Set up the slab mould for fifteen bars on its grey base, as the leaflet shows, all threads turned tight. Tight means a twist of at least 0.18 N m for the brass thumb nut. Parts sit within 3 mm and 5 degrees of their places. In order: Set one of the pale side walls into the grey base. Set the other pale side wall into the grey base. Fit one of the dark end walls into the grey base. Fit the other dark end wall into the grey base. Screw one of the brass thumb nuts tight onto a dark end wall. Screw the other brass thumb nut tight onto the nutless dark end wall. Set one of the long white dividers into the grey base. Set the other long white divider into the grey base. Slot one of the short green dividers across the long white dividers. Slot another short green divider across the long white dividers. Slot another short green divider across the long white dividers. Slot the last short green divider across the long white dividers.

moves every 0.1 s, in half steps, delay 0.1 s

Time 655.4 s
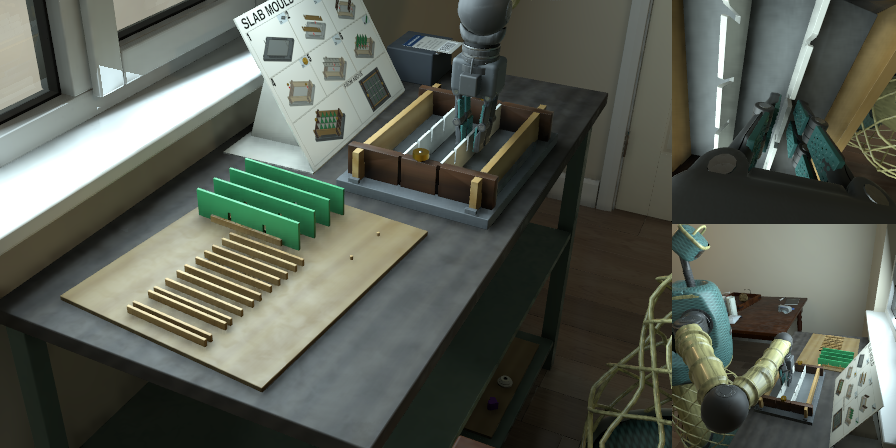C531 R556672607499600500587501451020e613597712

R498484499
R498464499
R493438496500494500500
R481414491500486500500
R449422479500468500500
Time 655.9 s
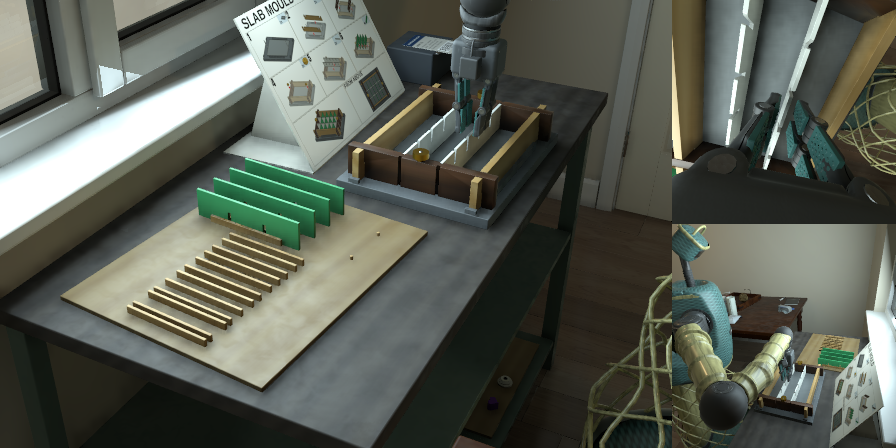C531 R555662607499600500589501453020e613594712

R413454466501446498500e418480463
R389482456501432498500e400490453
R384496454500426500500e403496450
R385500455500426500500e407496445
R385504455500426500500e409502439
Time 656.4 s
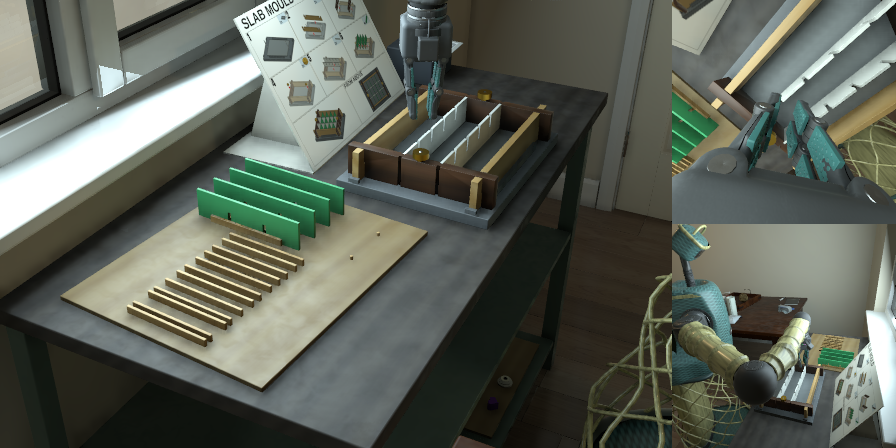C531 R529652597500600500600500508020e593589703

R382506455500428503500
R382504455500430503500
R385504455500436503500
R385506455500442503500e427508431
R392516459500450503500
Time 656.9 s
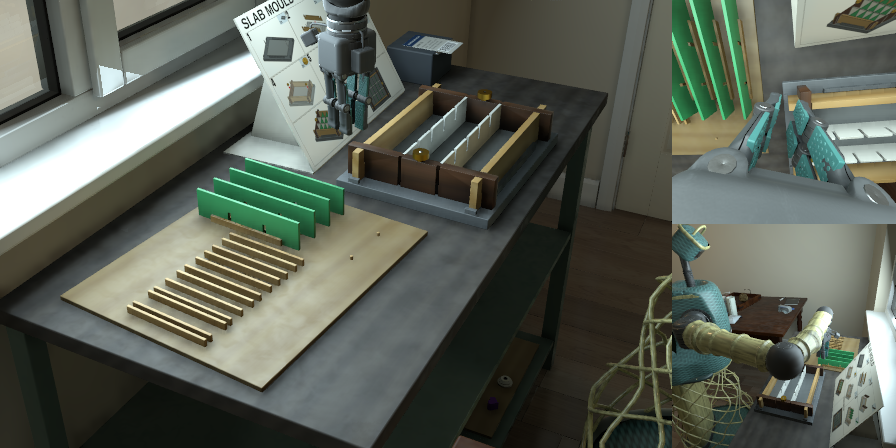C531 R498653585501600500574499567020e569588685

R407528464500462503500
R432532475500476503500
R458530484500488503500
R480522493
hold
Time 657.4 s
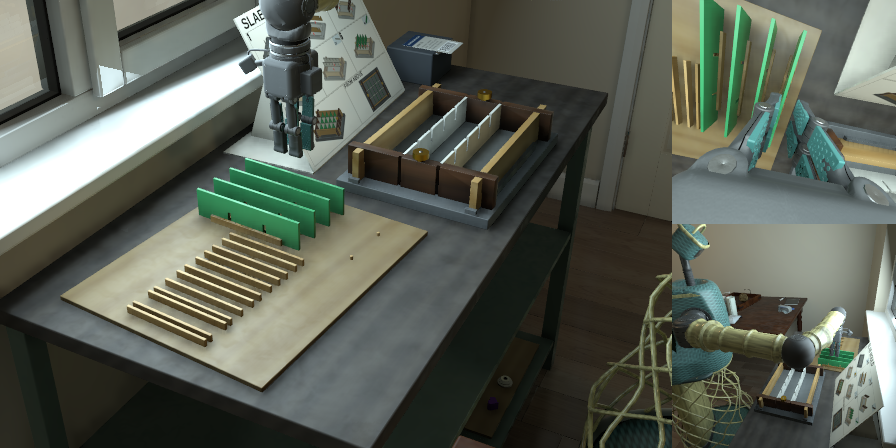C531 R479660578501600500554499584020e556591670

hold
hold
hold
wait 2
R502500501
hold
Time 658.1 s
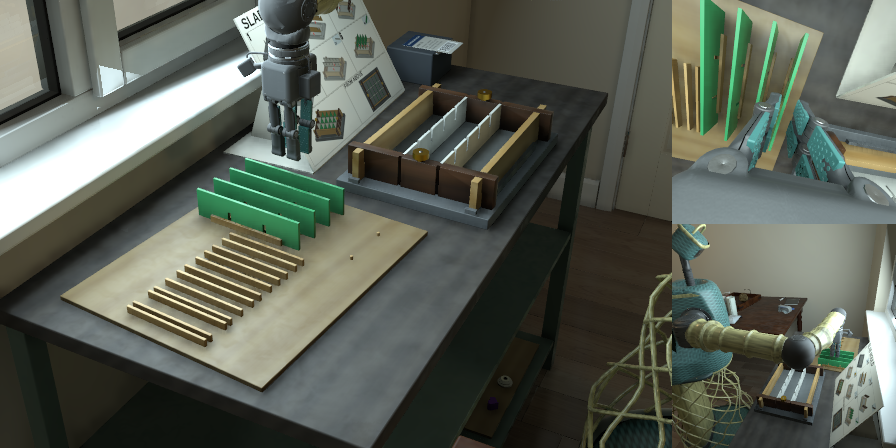C531 R478661578500600500554500584020e555592669

hold
R501502498
R500518497
R498538499
R500554500
